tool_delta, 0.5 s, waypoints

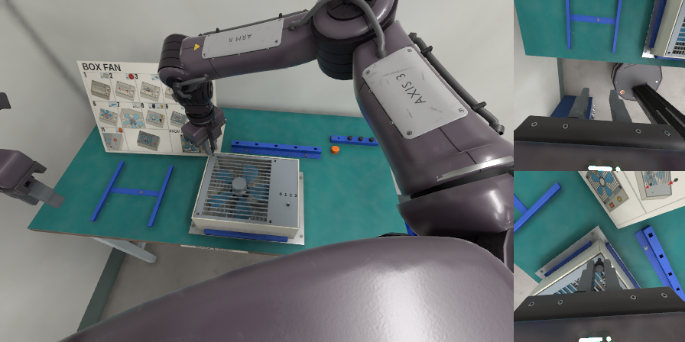R -135 514 403, 0 100 0, 59 0 81, 14. L -376 354 164, 0 100 0, 99 0 -11, 33. Base. Camera 650, 0 85 53, 100 0 0

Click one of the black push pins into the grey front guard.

R499501504500501499486 L500500500499500501500 B500500500
